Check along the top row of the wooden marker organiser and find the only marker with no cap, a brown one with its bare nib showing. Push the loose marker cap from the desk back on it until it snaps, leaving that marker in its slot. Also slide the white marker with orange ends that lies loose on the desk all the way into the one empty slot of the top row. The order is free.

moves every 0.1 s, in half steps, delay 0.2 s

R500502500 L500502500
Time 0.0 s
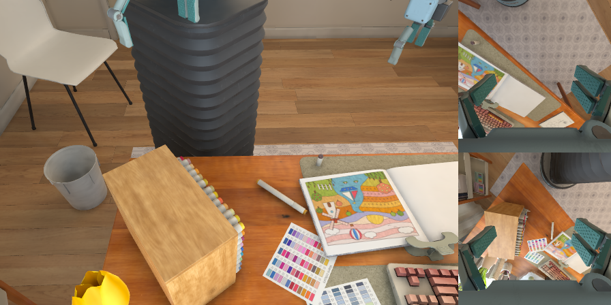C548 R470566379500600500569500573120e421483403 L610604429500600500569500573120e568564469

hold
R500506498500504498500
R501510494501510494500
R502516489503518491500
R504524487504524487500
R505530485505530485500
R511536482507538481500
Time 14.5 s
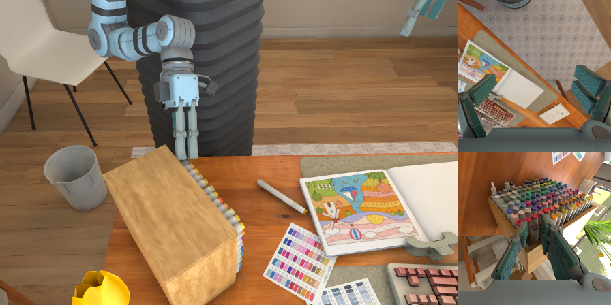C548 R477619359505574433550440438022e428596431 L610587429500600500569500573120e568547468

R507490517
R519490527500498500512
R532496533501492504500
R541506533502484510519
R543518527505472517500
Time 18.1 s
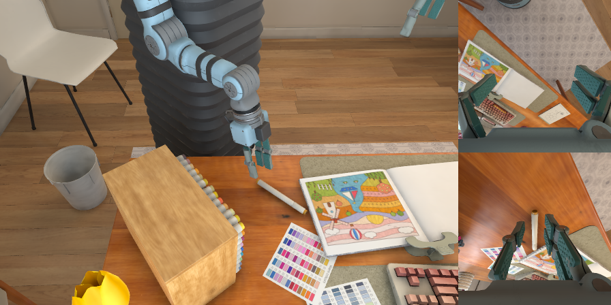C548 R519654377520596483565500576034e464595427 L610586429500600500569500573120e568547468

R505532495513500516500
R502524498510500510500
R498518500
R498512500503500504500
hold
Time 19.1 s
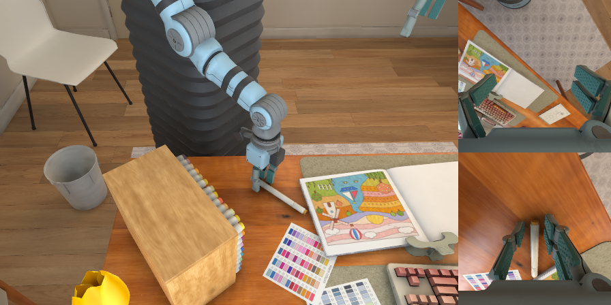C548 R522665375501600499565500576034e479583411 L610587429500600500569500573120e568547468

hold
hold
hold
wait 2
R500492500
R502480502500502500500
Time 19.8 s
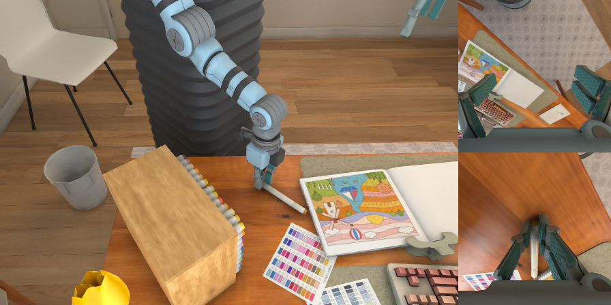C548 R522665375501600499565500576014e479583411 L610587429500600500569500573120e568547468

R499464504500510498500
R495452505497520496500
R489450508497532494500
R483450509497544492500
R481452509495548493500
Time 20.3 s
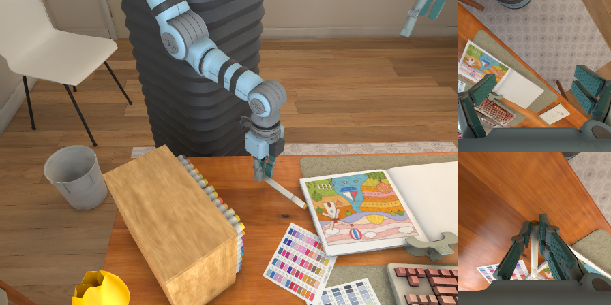C548 R521656376504600497573500569014e475587416 L610587429500600500569500573120e568546468

R481454508495548493500
R483454507497550492500
R483454507496550491500
R483458509498550488500
R481462509498550488500
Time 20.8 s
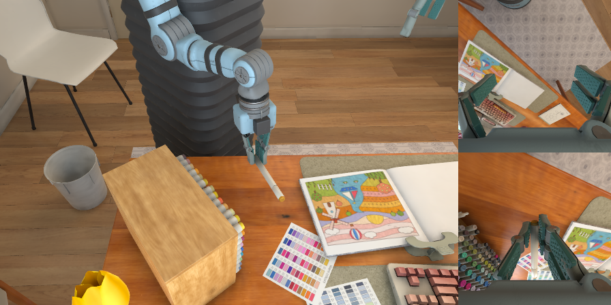C548 R516642378509599489595495531014e468593424 L610587429500600500569500573120e568546468

R481464508498548488500
R483464507498548488500
R483464507499548486500
R483466507499548486500
R481470508499548486500
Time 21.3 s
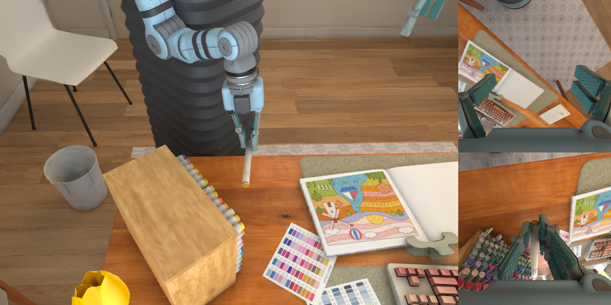C548 R512631380514597481598483487014e463595430 L610587429500600500569500573120e568546468

R481474508501548484500
R483474507501548482500
R483476507501548482500
R483476507501546482500
R483478507501542482500
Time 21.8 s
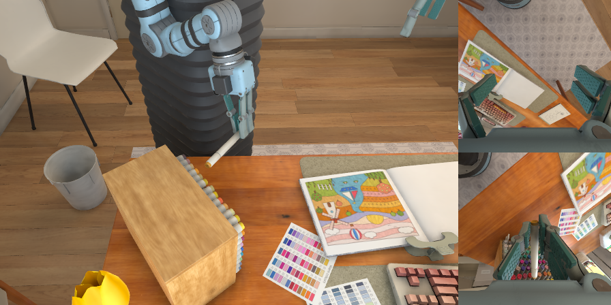C548 R507623382519594473579469447014e459597434 L610587429500600500569500573120e568546468

R487484504502532487500
R491490504501524492500
hold
R500500500500504498500
R500502500
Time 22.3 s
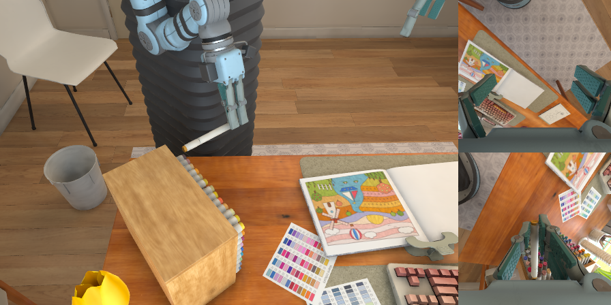C548 R503618383522592467555461426014e456598438 L610587429500600500569500573120e568547468

hold
R498502500
R493502495
R486502490
R481502487
R481502485
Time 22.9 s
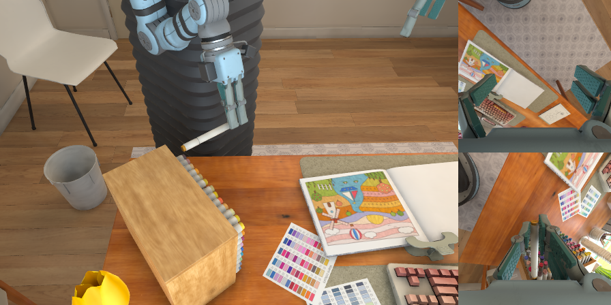C548 R503618383522592467555461426014e455598438 L610587429500600500569500573120e568547468

R485502484498500498500
R487502484
R485502484496500499500
R481502487495500497500
R482502491
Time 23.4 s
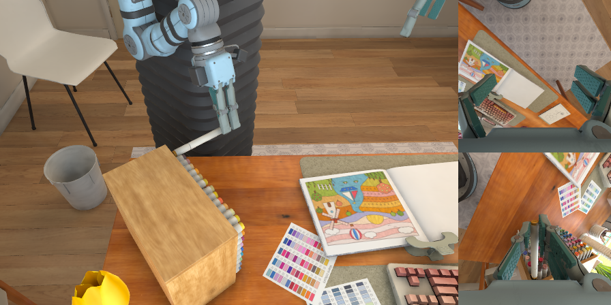C548 R498618379523591466554459427014e448598432 L610587429500600500569500573120e568547468

R480502491
R477502488498500498500
R474504482
R465504474498500498500
R455504467498500498500
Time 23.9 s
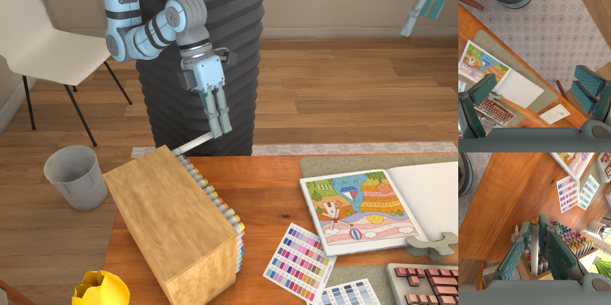C548 R493618376525590464554456428014e438597427 L610587429500600500569500573120e568547468

R451506466495500497500
R454506468
R467504477498500498500
R482502489
hold
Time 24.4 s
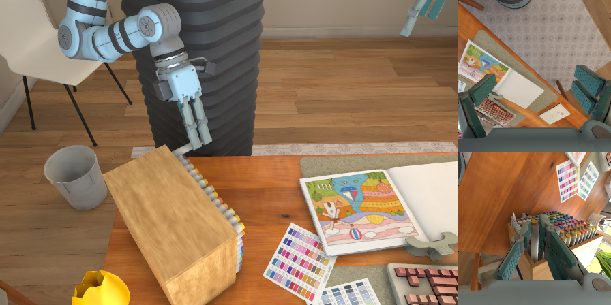C548 R482619367527588461553453429014e416588415 L610587429500600500569500573120e568547468

hold
hold
hold
R498502500500500500510
hold
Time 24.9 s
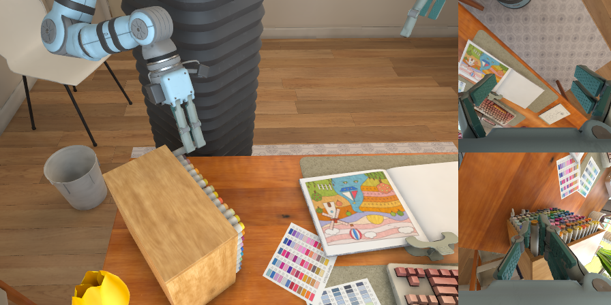C548 R480619366527588461553453429014e412586412 L610587429500600500569500573120e568547468

hold
hold
R502502502
R511502506
R521502515
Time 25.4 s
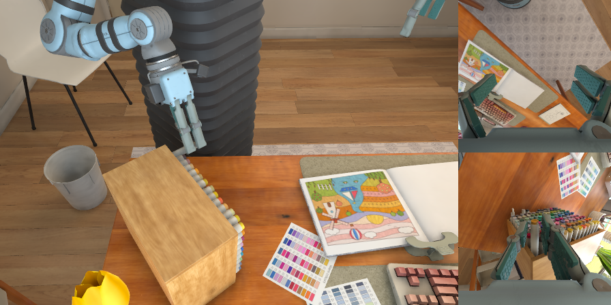C548 R480619366527588461553453429024e412585412 L610587429500600500569500573120e568547468

R531502525
R536502532
R522506533
R501510528
R482510511
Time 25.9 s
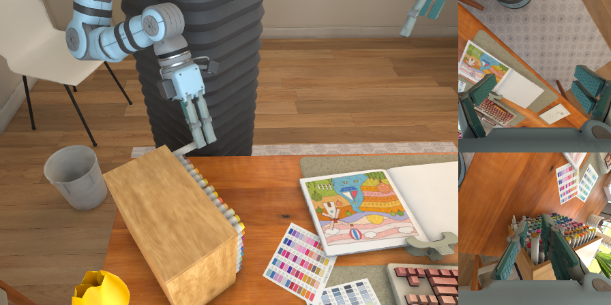C548 R486619371527588461553453429024e423593420 L610587429500600500569500573120e568547468

R468508494
R462506480
R461504475
R467502477
R477502484
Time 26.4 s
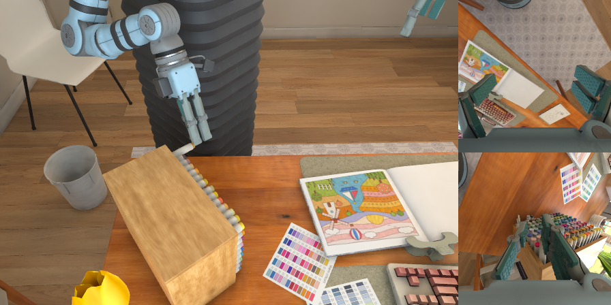C548 R481620372527588461553453429024e416590420 L610587429500600500569500573120e568547468

R484502491
R491500494
R495502497
R498502498
R502500502498498502500
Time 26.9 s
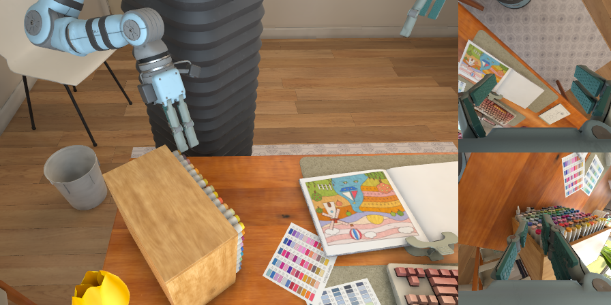C548 R476620368527588461553453429024e405581412 L610587429500600500569500573120e568547468

R509496503497492505500
R513486502490480514500
R514474498484466523540
R513470492481456530540
R510470486479452532540
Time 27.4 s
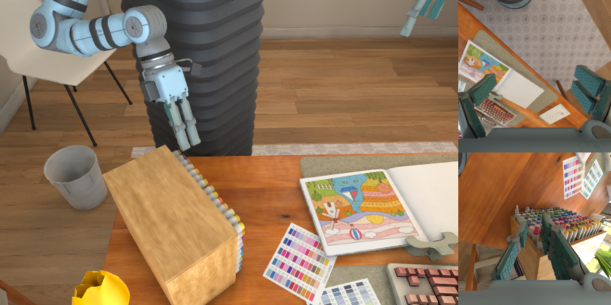C548 R477619368525588460560453435024e409584413 L609586429500600500569500573120e568547468

R505472485479452532537
R503476481477450533500
R500482480477450533500
R498486480477450533500
R496494480479452532500
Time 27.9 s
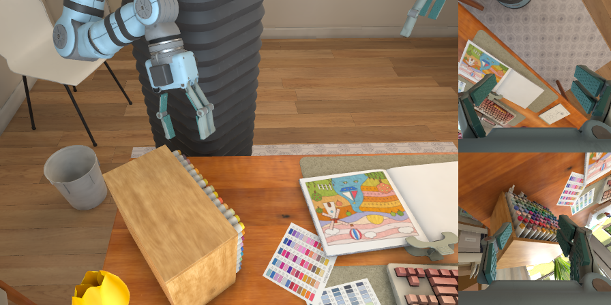C548 R479610365519586454592467477078e418588412 L610587429500600500569500573120e568547468

R496498478479452532500
R493504475477450533500
R491510475477450533500
R489512474477452531500
R489514474479454530500
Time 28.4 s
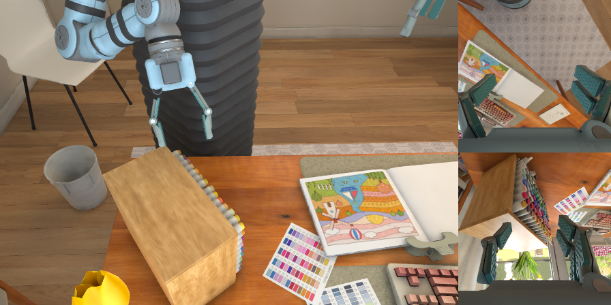C548 R478608360517583446597494522078e418588411 L610587429500600500569500573120e568547468

R490512479484462525500
R494508487489472516500
R497506492494484509500
hold
hold
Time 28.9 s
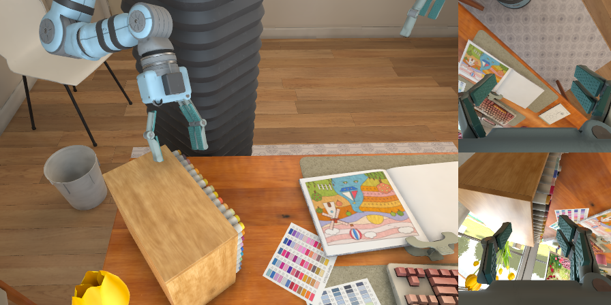C548 R476611353520577440577526558078e412584411 L610587429500600500569500573120e568547468

hold
R493508495503500493500
R486514490506500491500
R482512491508500490500
R486510492507500493500
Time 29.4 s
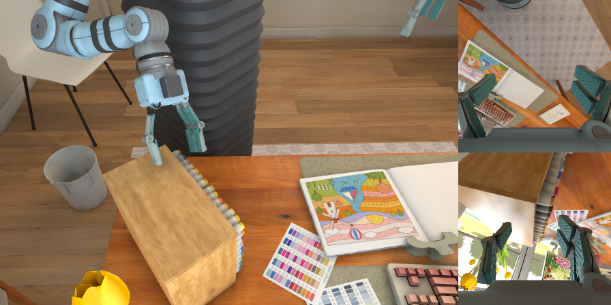C548 R475612352522577440576525560078e410583410 L610587429500600500569500573120e568547468

R493512495503500495500
R498516498502500498496
R500520500
R500524500504500499491
R498526498
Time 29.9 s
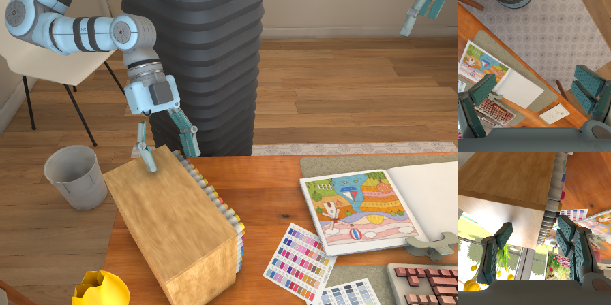C548 R473614350526578442577520561077e403575406 L610586429500600500569500573120e568547468

R497526496508502499488
R497526494508502499500
R499508492500500500503
hold
R498510488
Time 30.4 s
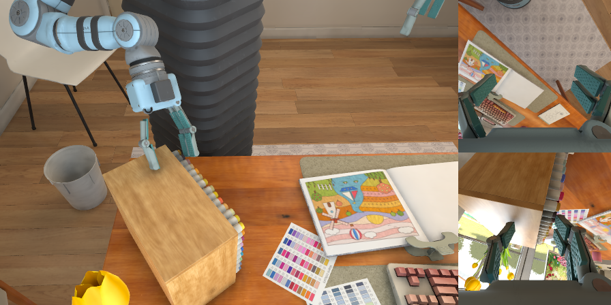C548 R473613351525576440577522560066e403576407 L610587430500600500569500573120e568547469

hold
R500506498502498500500
R500504500
hold
hold
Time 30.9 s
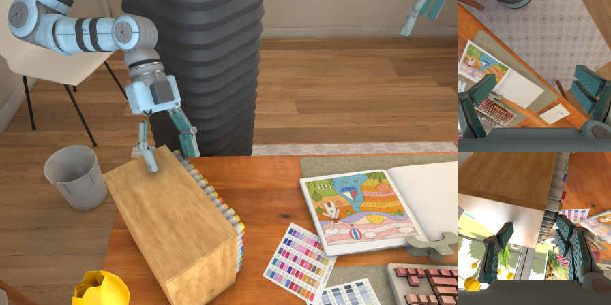C548 R473614350525576441576522561073e403576407 L610586429500600500569500573120e568546468

R504498501500500500507
R510490508
R522476520
R532464531500500500520
R536456540
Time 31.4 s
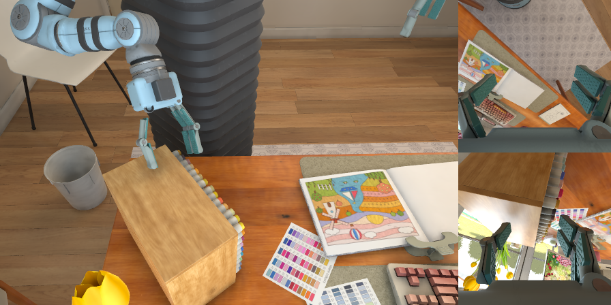C548 R474612351525577441576522561080e404577407 L610587429500600500569500573120e568547468

R538454544
R530464533
R520476523
R510490510
hold
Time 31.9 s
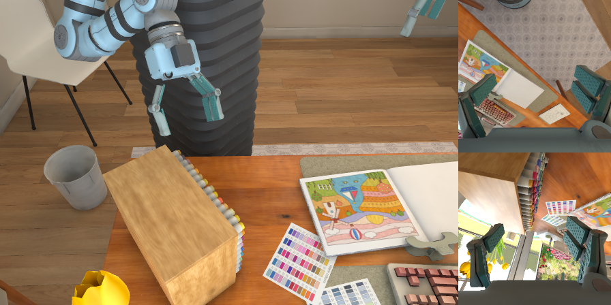C548 R483601361525577441576522561100e418588412 L610587429500600500569500573120e568547468

hold
hold
hold
hold
hold
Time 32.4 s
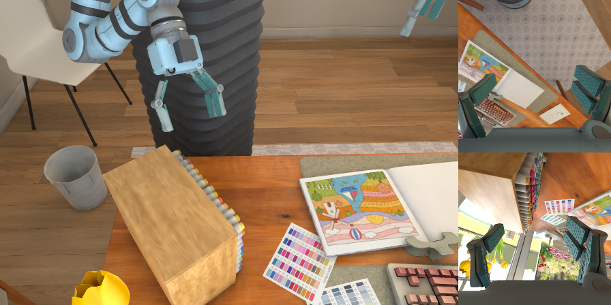C548 R483600361525577441576522561100e422590413 L610587429500600500569500573120e568547468

hold
hold
hold
hold
hold
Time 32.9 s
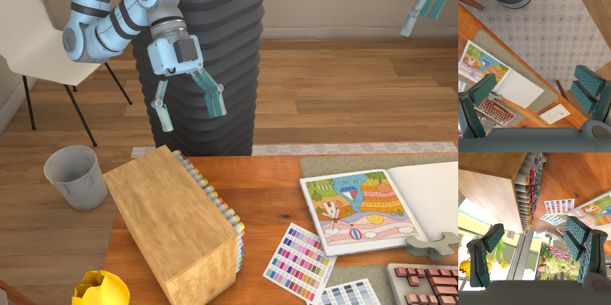C548 R483600361525577441576522561100e422590413 L610587429500600500569500573120e568547468

done
